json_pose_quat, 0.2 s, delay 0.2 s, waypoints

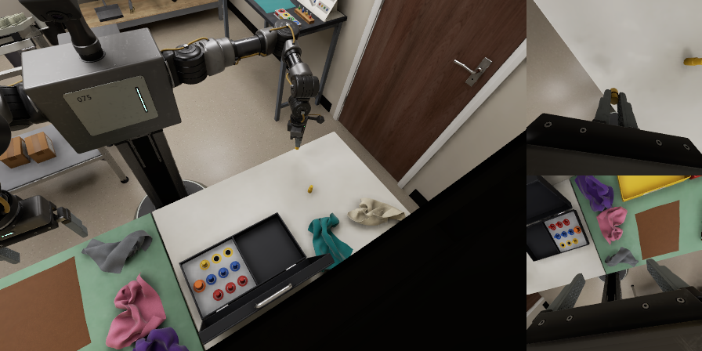R 547 -175 1304, 0 0 -100, 0 -100 0, 110. L 286 613 934, 10 10 -99, 73 -68 0, 13. Base. Camera 880 98 1835, -47 28 -84, 45 89 5
{"right": {"position": [0.547, -0.175, 1.304], "rotation": [0.000, 1.000, 0.000, 0.000], "gripper": 0.110}, "left": {"position": [0.286, 0.613, 0.934], "rotation": [0.027, -0.914, -0.399, -0.066], "gripper": 0.013}, "base": [0.000, 0.000, 0.000]}

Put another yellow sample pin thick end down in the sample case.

{"right": {"position": [0.547, -0.175, 1.303]}, "left": {"position": [0.348, 0.572, 0.968], "rotation": [0.024, -0.935, -0.348, -0.068], "gripper": 0.010}, "base": [0.000, 0.000, -0.001]}
